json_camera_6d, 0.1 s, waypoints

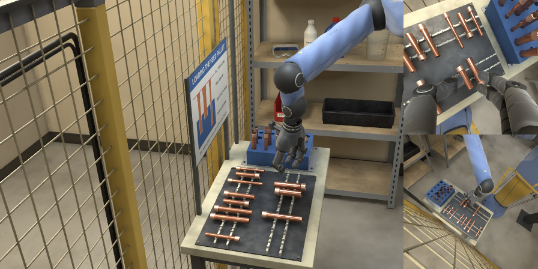R 291 105 1593, 5 73 69, 73 -49 47, 28, tips 0 -26 176, 15 25 178, -15 24 178. Base. Camera 976, -7 -89 -46
{"arm": {"position": [0.291, 0.105, 1.593], "rotation": [-0.679, -0.482, 0.554, 0.733, -0.492, 0.470], "gripper": 0.028, "thumb": [0.000, -0.026, 0.176], "index": [0.015, 0.025, 0.178], "middle": [-0.015, 0.024, 0.178]}, "base": [0.000, 0.000, 0.000]}

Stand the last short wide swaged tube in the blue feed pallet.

{"arm": {"position": [0.282, 0.141, 1.583], "rotation": [-0.907, -0.168, 0.386, 0.379, -0.724, 0.576], "gripper": 0.028, "thumb": [0.000, -0.025, 0.176], "index": [0.015, 0.025, 0.178], "middle": [-0.015, 0.024, 0.178]}, "base": [0.000, 0.000, 0.001]}
